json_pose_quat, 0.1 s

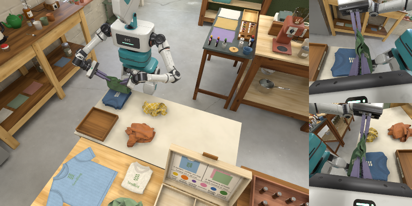R 429 -45 979, -22 76 -61, 95 2 -31, 6. L 427 68 978, -19 -77 -61, -95 -2 31, 6. Base. Camera 1350 683 2018, -60 -23 -76, -35 93 0
{"right": {"position": [0.429, -0.045, 0.979], "rotation": [0.399, -0.673, -0.593, -0.190], "gripper": 0.006}, "left": {"position": [0.427, 0.068, 0.978], "rotation": [0.393, 0.685, -0.580, 0.197], "gripper": 0.006}, "base": [0.000, 0.000, 0.000]}

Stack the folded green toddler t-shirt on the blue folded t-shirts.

{"right": {"position": [0.443, -0.045, 0.966], "rotation": [0.409, -0.681, -0.581, -0.175]}, "left": {"position": [0.442, 0.068, 0.966], "rotation": [0.407, 0.690, -0.571, 0.181]}}
